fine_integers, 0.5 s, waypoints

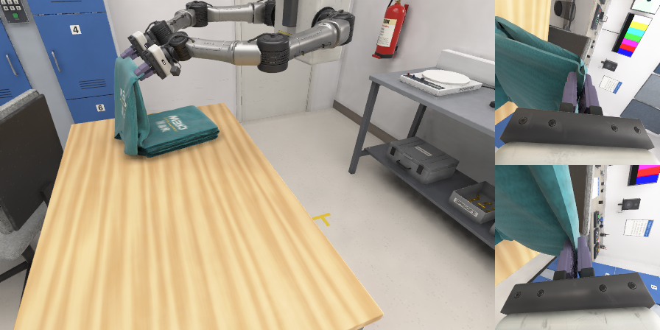R 789 -112 322, 91 5 -41, 41 3 91, 6. L 779 94 314, 91 5 -41, 41 2 91, 8. Base. Camera 923 1105 622, -39 -71 -58, -88 48 0
78883,-11242,32239,14752,15650,10092,596,77944,9381,31361,14799,15588,10152,758,0,0,0

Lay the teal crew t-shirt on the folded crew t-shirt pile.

61856,-12259,21854,14853,15697,10081,0,61258,8456,21381,14887,15719,9994,470,-3,-6,0
